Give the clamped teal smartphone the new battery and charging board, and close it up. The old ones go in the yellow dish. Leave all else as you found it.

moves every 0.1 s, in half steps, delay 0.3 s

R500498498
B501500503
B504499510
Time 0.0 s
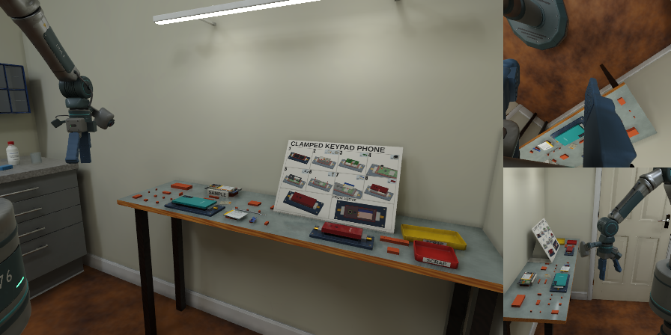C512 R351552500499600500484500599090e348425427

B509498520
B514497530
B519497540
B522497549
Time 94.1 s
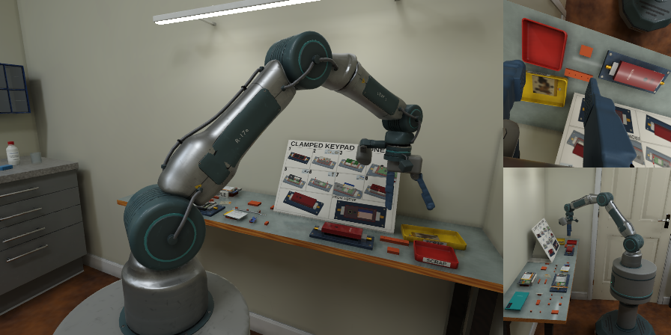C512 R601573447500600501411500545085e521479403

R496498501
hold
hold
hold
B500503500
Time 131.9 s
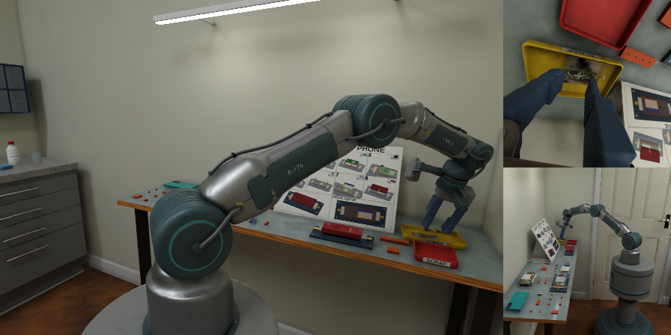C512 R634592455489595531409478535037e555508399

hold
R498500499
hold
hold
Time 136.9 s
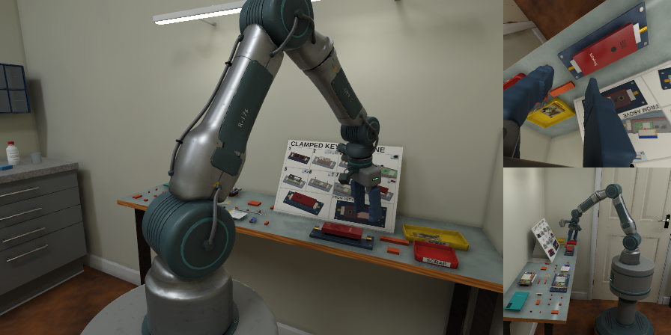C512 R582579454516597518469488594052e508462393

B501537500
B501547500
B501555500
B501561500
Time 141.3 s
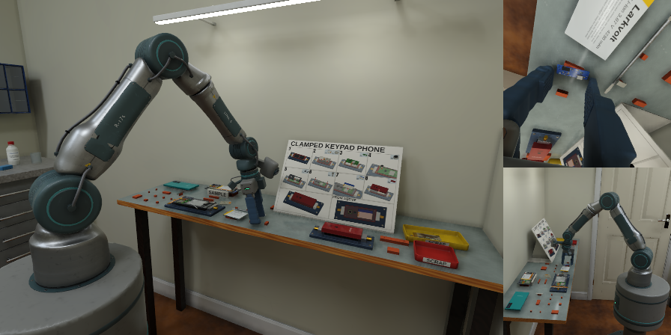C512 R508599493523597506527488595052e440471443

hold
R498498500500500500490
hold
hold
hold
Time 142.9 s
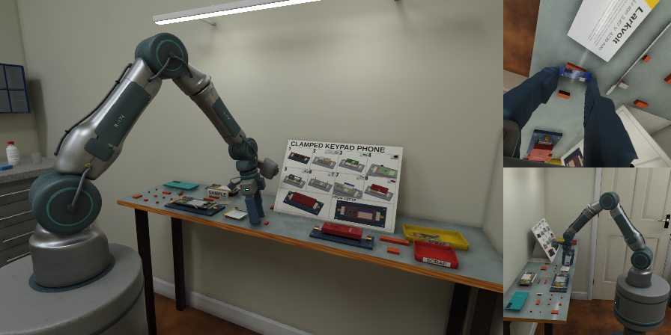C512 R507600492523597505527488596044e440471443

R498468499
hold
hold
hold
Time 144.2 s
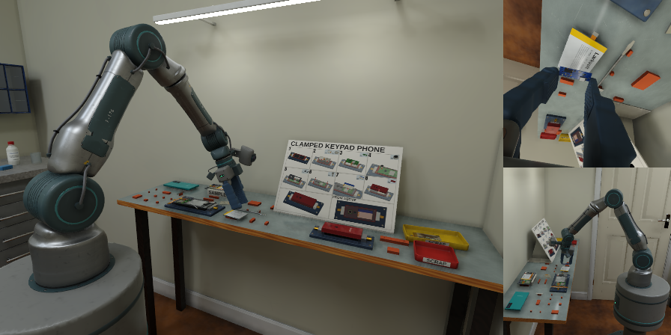C512 R490589502542591495534489594044e423465446

R443512528493506481500
R456518521494502485500
R476512510496500491500
hold
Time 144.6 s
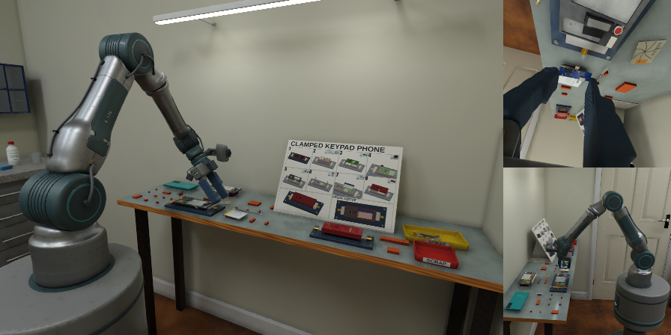C512 R472587511558580485540489591044e413468456

R501498498
hold
R500498498
hold
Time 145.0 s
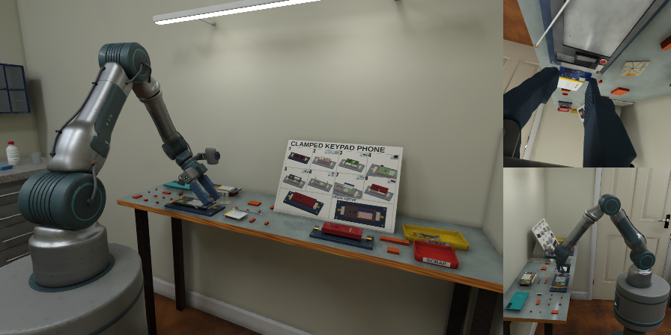C512 R466590514564575481540488591044e409471462

R501498498
R501500498
hold
hold
hold
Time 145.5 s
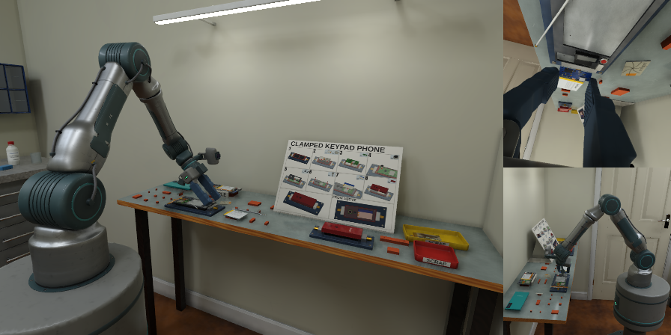C512 R466590514563575482540489591044e409471462

R495504495500500502500
R490512494499498504500
R489512497
R488506501500500502500
R488502503
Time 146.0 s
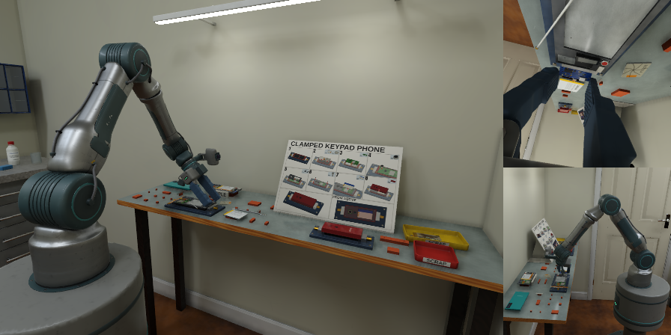C512 R466591513563576482540489591044e409471463

R490500502
hold
hold
hold
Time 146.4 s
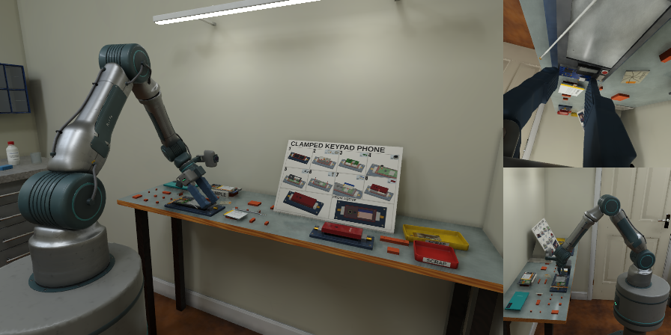C512 R463593514562576481540490591044e409472463

R498498500502500500510
R498498500502500500505
hold
hold
R501492498
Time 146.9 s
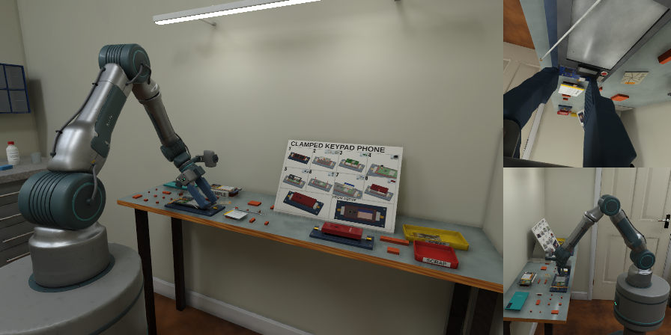C512 R463593514562576482540490591044e408472464

R501480498
R500478500
R500486500
hold
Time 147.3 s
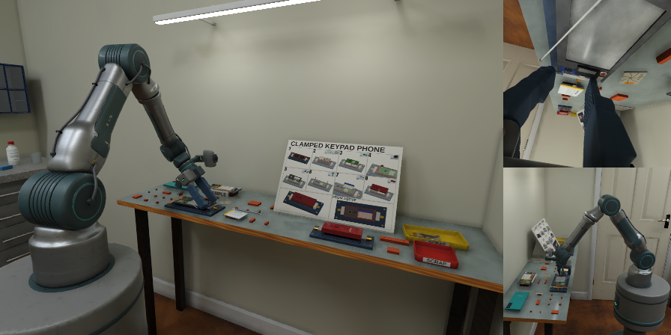C512 R463593514562577482540489591049e408472463

hold
hold
R495500487502502518536
R490502478507502535500
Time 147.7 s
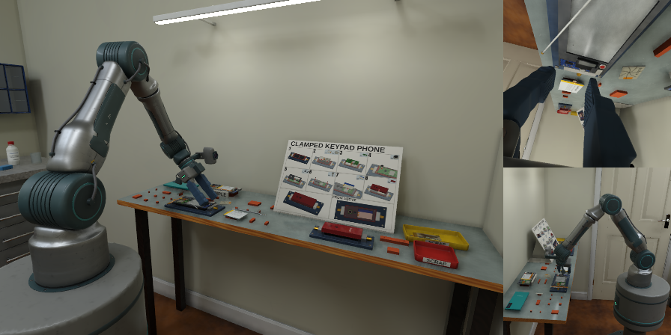C512 R463590514562577482540489591049e408471462

R489498474508502543500
R489500474508504543500
R488504478508504539500
R489506482508502533500
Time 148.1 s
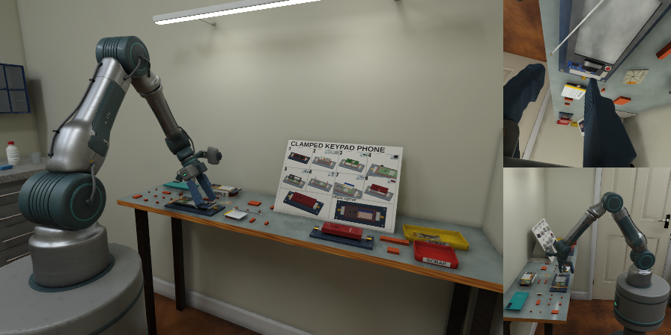C512 R462591512548586484542494590076e410468458

R493504489505502519500
R499500494502500508500
hold
R498498499500500500500
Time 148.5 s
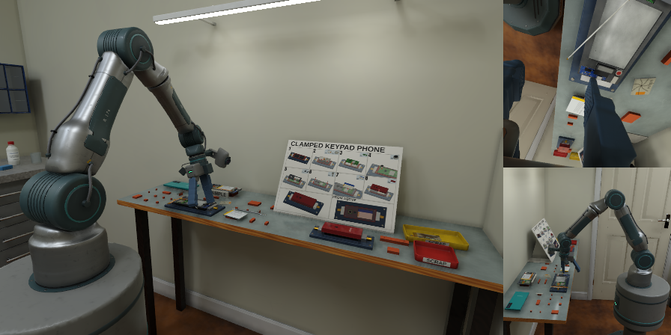C512 R460592508524596488545500589085e415465451

hold
R498508500
R499516502
R499520502500498500500
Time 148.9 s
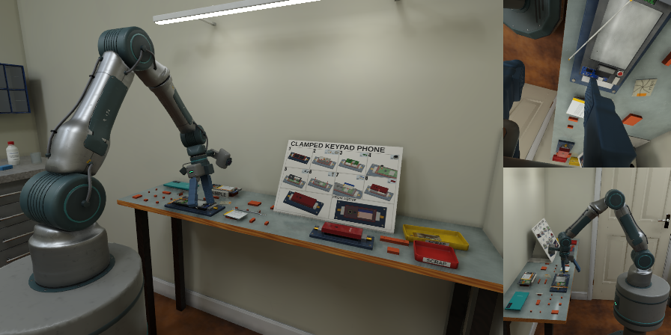C512 R460592508522597488545500589085e416465450

R500516500
R500518498
R500522498
R500524498
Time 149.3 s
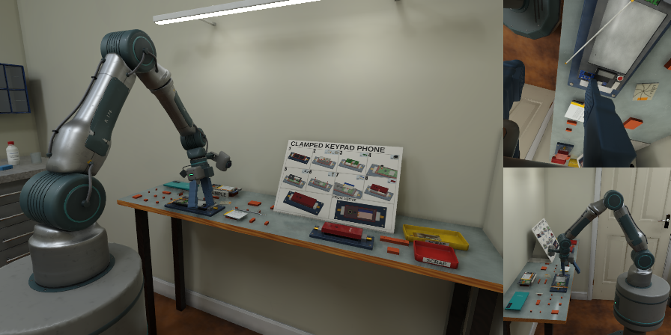C512 R460595508523597488544500590085e416466452

hold
hold
R500512498
R500500498
R500486498
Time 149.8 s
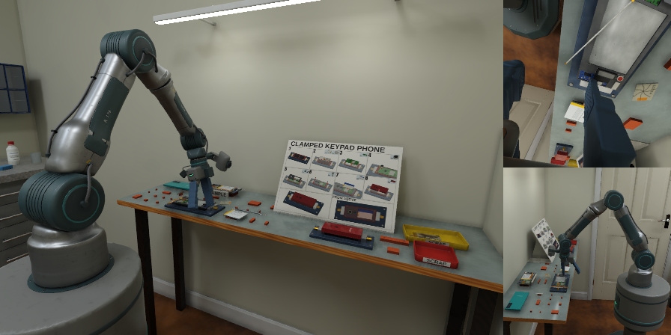C512 R460595508522597489544500590085e417466452

R500476498
R499476496
hold
hold
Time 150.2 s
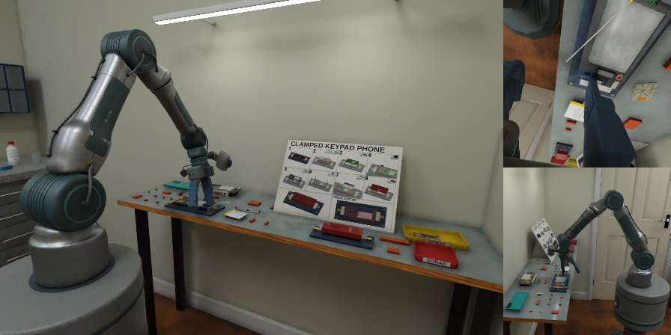C512 R460593508522597488544501590085e416466452

hold
R490500511507502513500
R483502523514502523500
R480502528515500529500
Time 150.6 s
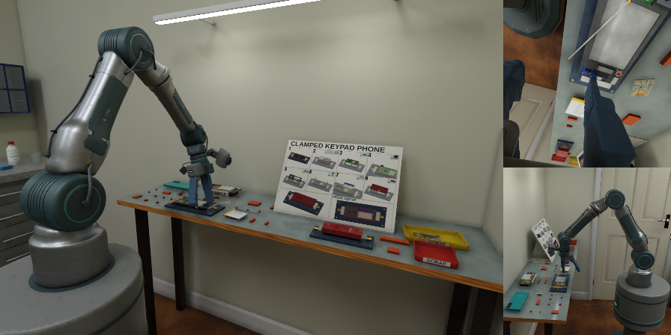C512 R460592508522597488544501590085e415465450

R479504526515500529500
R488508517511500520500
R495516505506500509500
R496516501
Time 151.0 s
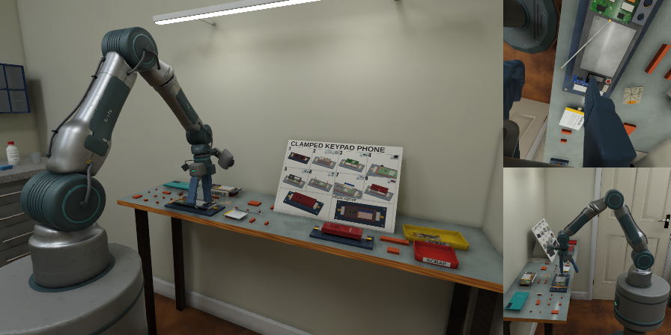C512 R456592513506600497545500590085e418465450

R498514499
R498518499
R498524499
hold
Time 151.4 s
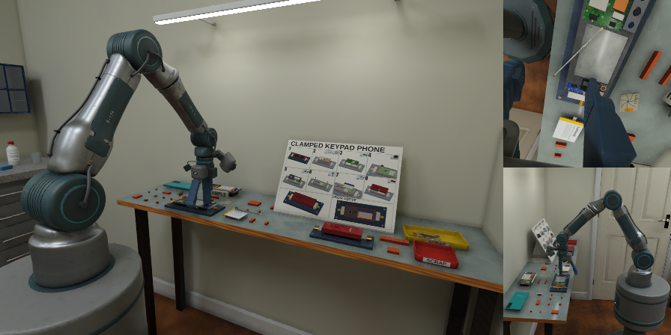C512 R455595515500600501545499589085e421467451

hold
R498508499
R498494500
R505484513
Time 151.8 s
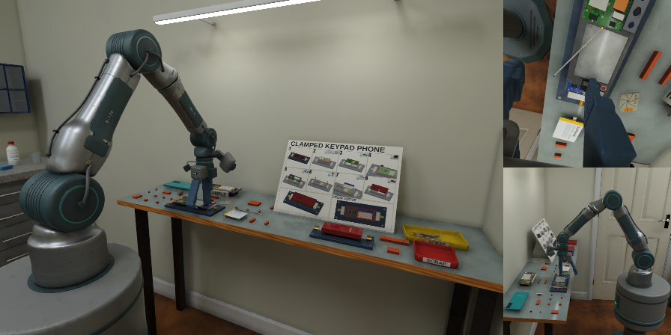C512 R455595515500600501545499589085e421467451

R512476522
R508482517
hold
R500496498
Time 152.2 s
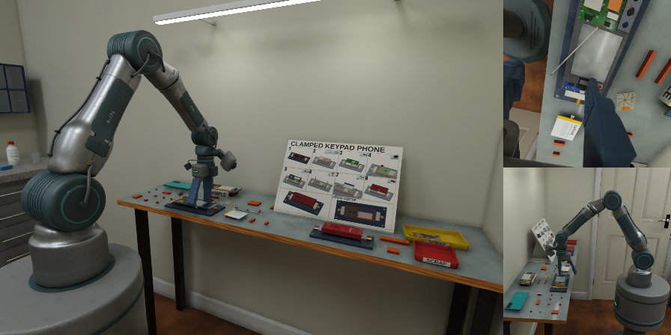C512 R456593517500600501545499589085e421467451

hold
hold
hold
R468498493
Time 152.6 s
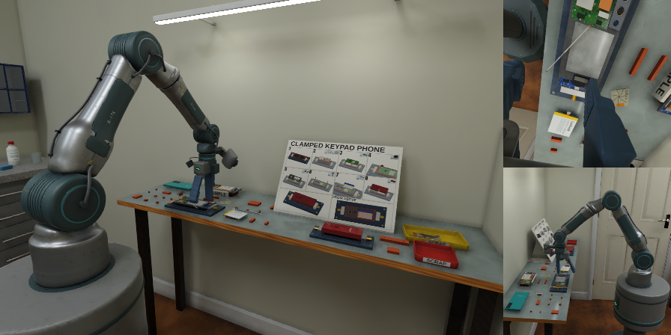C512 R457591518500600501545499589085e421467452

R440498490500502500500
R436500489
R453506491
R474506494
hold
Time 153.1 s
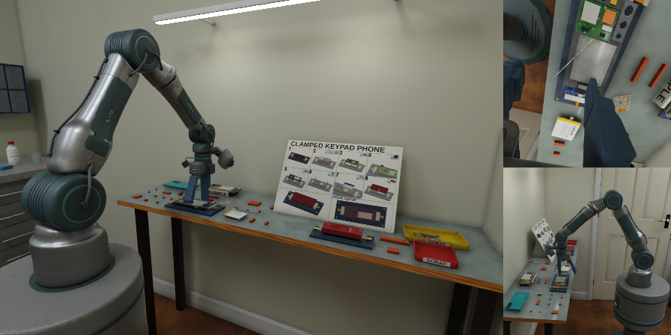C512 R453592518500600501545500589085e418465450

hold
hold
hold
R498506499
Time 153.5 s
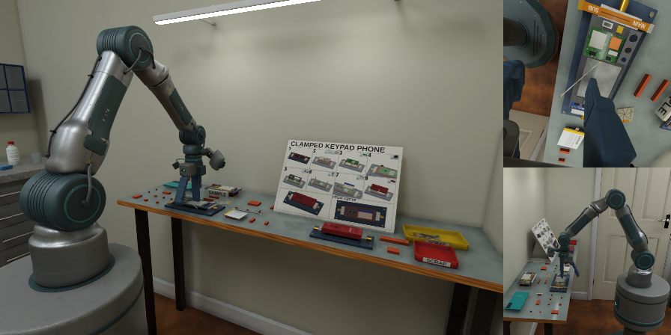C512 R444593516500600501546499589085e415464450

R496514499
R495512495500500502500
R496504491
R495498487
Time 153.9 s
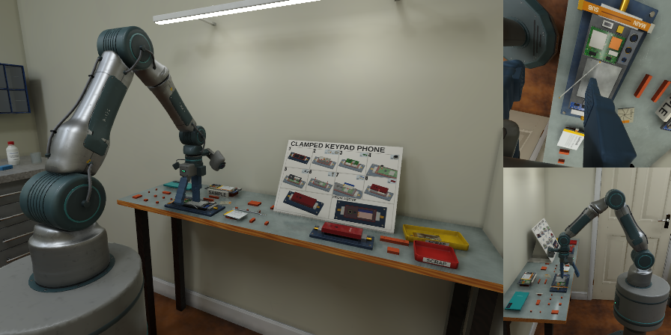C512 R444594516500600501546500589085e415465450

R493498487
R493498489
R496498493
R499496494
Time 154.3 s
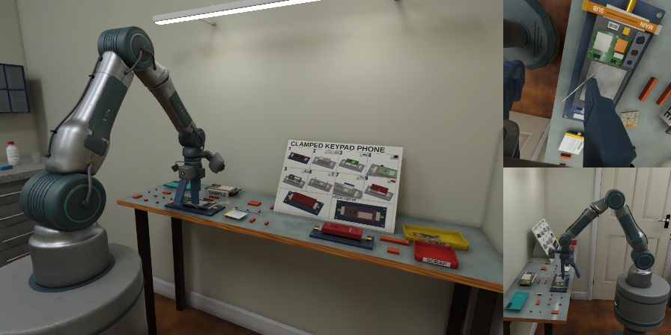C512 R443595515499600501546500589085e415465450

R497498495
R497498495
hold
hold
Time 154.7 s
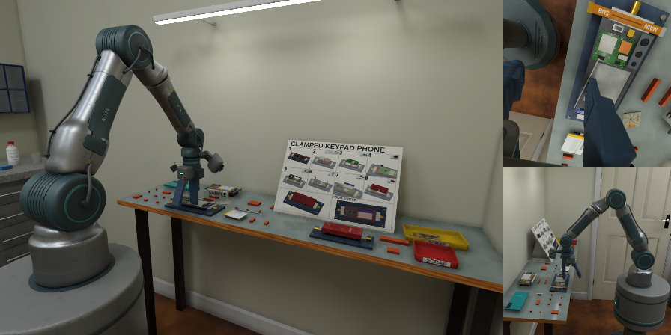C512 R443595513499600501546500589085e415464449

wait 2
R500496500
R502492501
R499488496
R495484489
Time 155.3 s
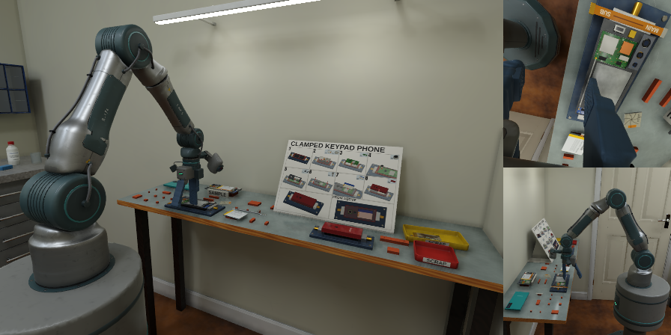C512 R442595513499600501546500589085e415464449

R493488489
hold
hold
hold
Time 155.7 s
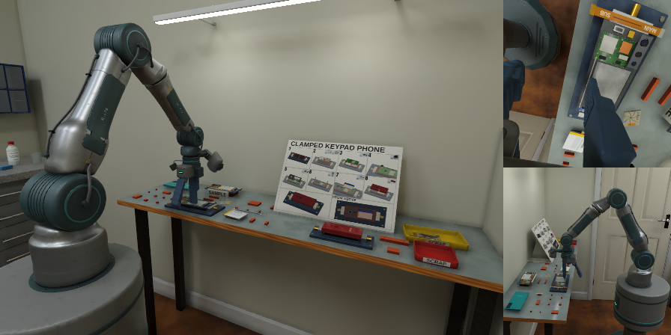C512 R442593512499600501546500589085e414463447

R501506498500498498500
R501514498
R500516498
R500512498
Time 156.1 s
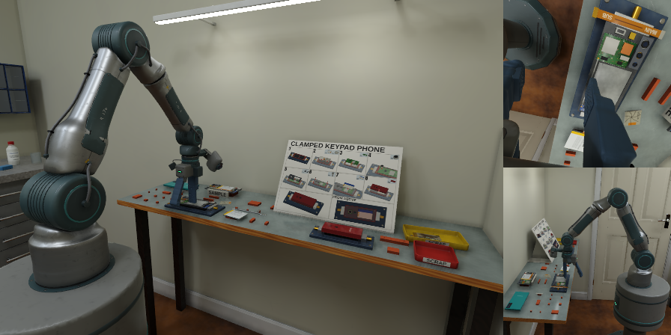C512 R442593512499600501546500589085e414463447

R500514498
R500518498
R500520498
hold
